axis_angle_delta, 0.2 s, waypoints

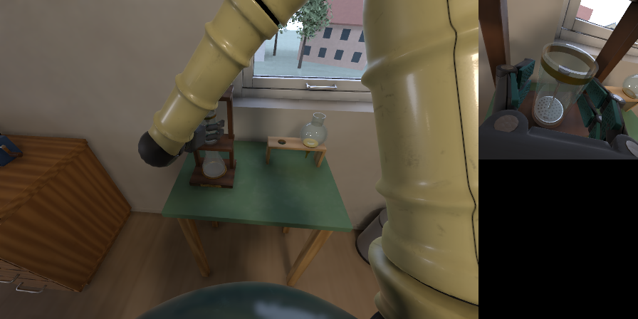R 673 -3 1031, 82 -49 -29, -51 -86 0, 78. Camera 133 -14 1360, 73 -12 -67, -17 -99 0

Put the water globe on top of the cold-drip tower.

position: -0.8 0.4 0.0; rotation: 0.82 0.48 -0.32 0.1
